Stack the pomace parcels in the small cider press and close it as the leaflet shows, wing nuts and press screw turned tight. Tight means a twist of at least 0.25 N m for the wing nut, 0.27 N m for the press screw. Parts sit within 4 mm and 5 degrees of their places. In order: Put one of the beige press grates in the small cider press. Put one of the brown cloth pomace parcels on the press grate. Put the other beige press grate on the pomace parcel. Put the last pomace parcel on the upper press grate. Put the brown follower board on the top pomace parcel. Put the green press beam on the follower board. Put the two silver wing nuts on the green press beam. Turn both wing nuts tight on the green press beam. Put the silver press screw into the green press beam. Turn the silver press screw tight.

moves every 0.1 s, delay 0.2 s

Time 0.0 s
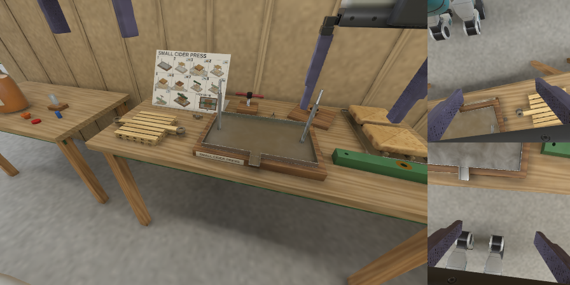C538 R560537319500600500594500466128e585484250 L455507327500600500406500533128e412475276 E520538

hold
R500498500 L500498500
R500492500e500492500 L500492500e500492500
R500484500e500483500 L500484500e499483500
R500477500e500478500 L500478500e500478500
R500473500e498478500 L500473500e503477500
R500475500e498479500 L500474500e503478500
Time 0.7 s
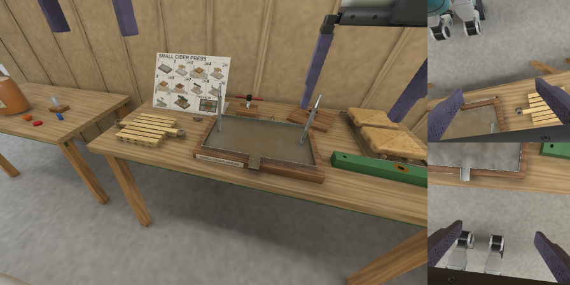C538 R560536319500600500594500466128e585483250 L455507327500600500406500533128e412475276 E520538

R500479500e500480500 L500479500e501479500
R500481500e501480500 L500482500e499480500
R500481500e500479500 L500481500e499480500
R500480500e500479500 L500479500e500480500
R499480500e500480500 L500479500e500480500
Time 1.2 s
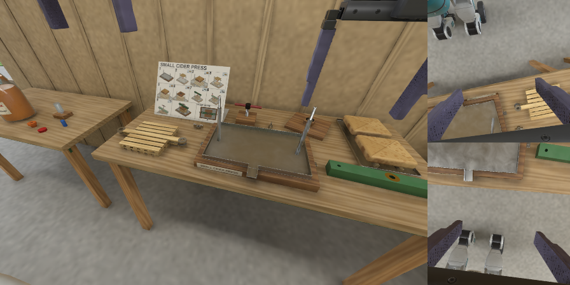C538 R560535319500600500594500466128e585484250 L455506327500600500406500533128e413476276 E520538

R499482500e501480500 L500482500e499480500
R500488500e502482500 L500488500e496482500
R501495500 L500495500
hold
hold
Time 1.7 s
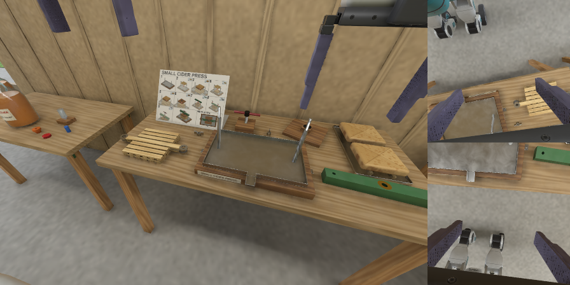C538 R560537319500600500594500467128e585484250 L455508327500600500406500533128e412475276 E520538

hold
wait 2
L499499500
L497498501501498499500
L494497501501496497500
L491495501501495496500
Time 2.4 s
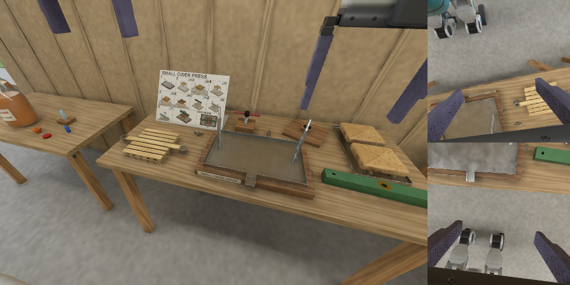C538 R560537319500600500594500467128e585483250 L455507327500600500406500533128e412475276 E520538

L489494501502493495500
L486493501503491493500e486502488
L483492501503489492500e483503486
L480491502503488490500e481505487
L478491502503487489500e479508486
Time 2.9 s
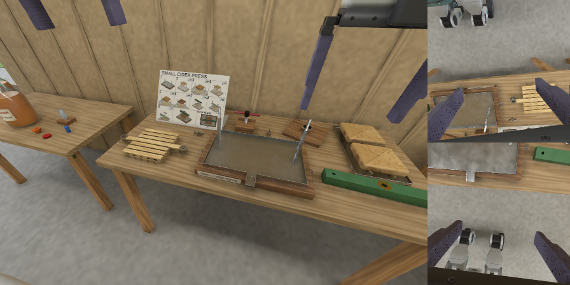C538 R560537319500600500594500466128e585483250 L448504328510599505402509520128e404477271 E520538

L477491502503486487500e477511485
L475491501502485485500e475513485
L473492502501485484500e474516484
L473494502501484483500e474519485
L473495502500484481500e474524485
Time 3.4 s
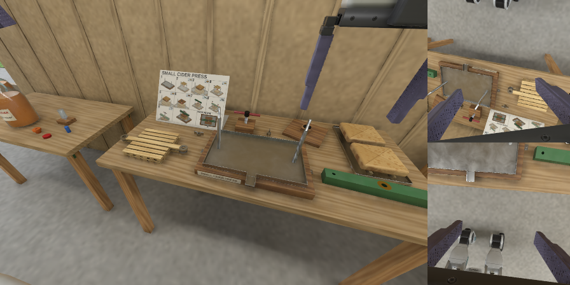C538 R560537319500600500594500467128e585483250 L436499328531594515406532495128e391484263 E520538

L473496503499485479500e474527487
L474498505498485478500e475530489
L476500506497486477500e476533492
L478504508495487476500e478536496
L479511512493488476500e481539501
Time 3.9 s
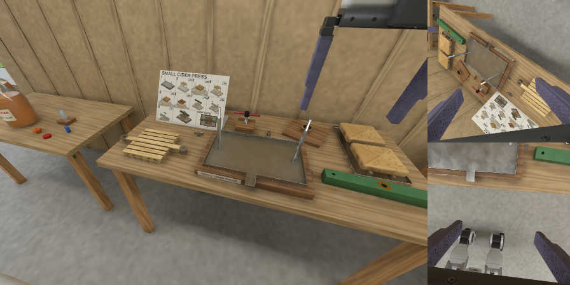C538 R560537319500600500594500467128e585484250 L421498330559576527430565470128e377499256 E520538

L479523519490489477500e484543507
L483536527486490478500
L491546533483492481500
L504552535481495484500e499542528
L518553535480497487500e504540534
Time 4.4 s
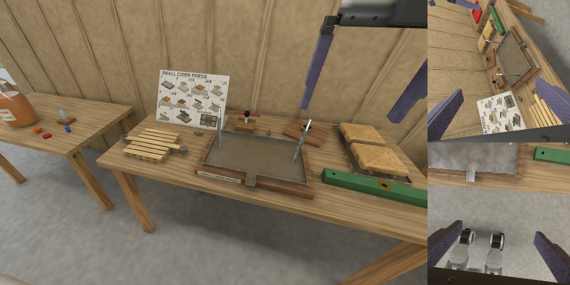C538 R560537319500600500594500467128e585483250 L411509340581550531473579445128e370523262 E520538

L532551535480500490500e511537538
Re501499500 L545547533481502493500e517530541
L556542530481504496500e522523542
L565536525483505500500e526514542
L570536520484506505500e531508542
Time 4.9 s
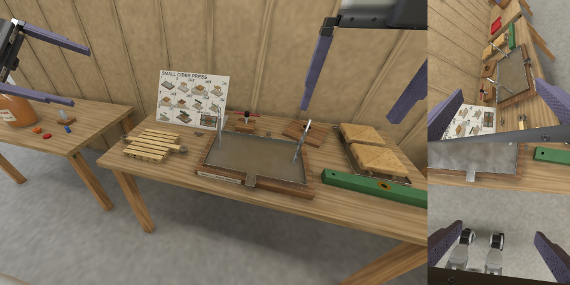C538 R560537319500600500594500467128e586484250 L427537359590540515488557419128e377542283 E520538

L571534514486507510500e535500541
L570531508488507514500e538493539
L567527504491506517500e539488534
Re500500499 L561524501494506519500e541482530
L553520500497504521500e540476524
